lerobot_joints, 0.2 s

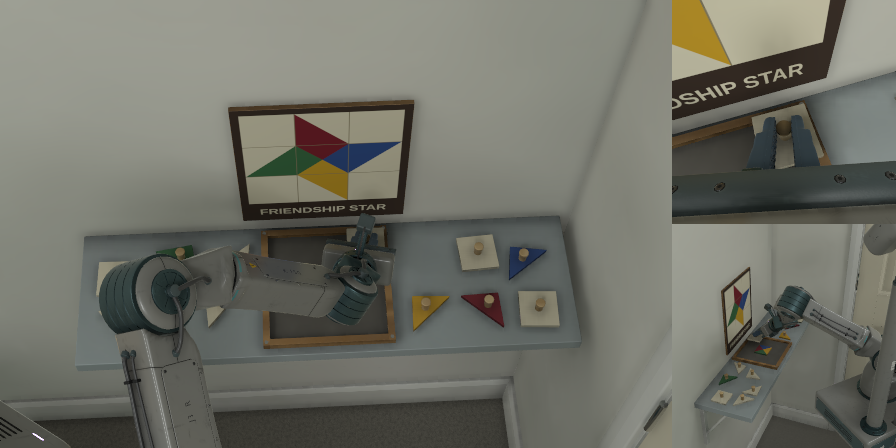R joints -59 58 -56 114 -41 -47 -114, 656 219 49, 70 36 -62, 46 -89 1, 14. Torso joints 490. Camera -99 -293 1641, 41 31 -86, 61 -79 0
{"j1.pos": -59.4, "j2.pos": 57.8, "j3.pos": -55.5, "j4.pos": 113.8, "j5.pos": -41.0, "j6.pos": -47.4, "j7.pos": -114.5, "grip.pos": 13, "t1.pos": 490.4}

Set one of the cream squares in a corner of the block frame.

{"j1.pos": -59.5, "j2.pos": 58.0, "j3.pos": -55.3, "j4.pos": 113.8, "j5.pos": -41.2, "j6.pos": -48.1, "j7.pos": -115.1, "grip.pos": 6, "t1.pos": 490.4}
